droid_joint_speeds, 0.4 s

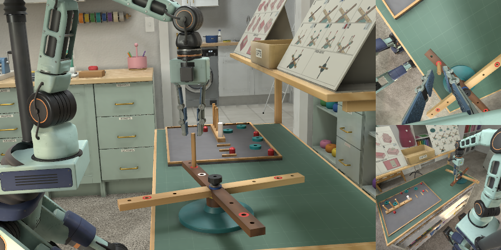R joints 33 11 11 103 -2 66 85, 429 -172 932, 0 0 -100, 96 -28 0, 28. Torso joints 200. Base. Camera 336 -1324 1204, 7 97 -22, 100 -8 -4

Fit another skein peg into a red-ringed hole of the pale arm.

[-0.26, -0.15, 0.17, 0.05, -0.09, 0.09, -0.04, 0.80, 0.000, 0.000, 0.000, 0.000]
